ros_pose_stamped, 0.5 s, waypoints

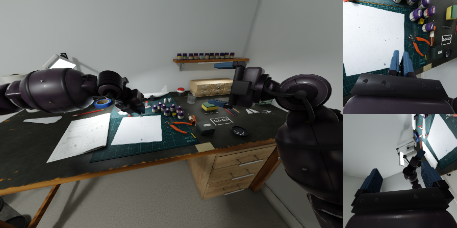R 731 115 280, 21 97 -12, -23 -7 -97, 94. L 669 403 137, 61 -1 -80, 44 -83 35, 9. Camera 367 48 387, 72 46 -52, 54 -84 0
right_pose: {position: {x: 0.7311, y: 0.1150, z: 0.2799}, orientation: {x: -0.732, y: 0.161, z: -0.001, w: 0.662}}
right_gripper: {position: 0.0935}
left_pose: {position: {x: 0.6686, y: 0.4026, z: 0.1365}, orientation: {x: 0.906, y: 0.276, z: 0.305, w: 0.098}}
left_gripper: {position: 0.0088}

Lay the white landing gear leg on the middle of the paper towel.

right_pose: {position: {x: 0.7310, y: 0.1149, z: 0.2799}, orientation: {x: -0.732, y: 0.161, z: 0.000, w: 0.662}}
left_pose: {position: {x: 0.6537, y: 0.4398, z: 0.0798}, orientation: {x: 0.932, y: 0.201, z: 0.295, w: -0.059}}
left_gripper: {position: 0.0075}
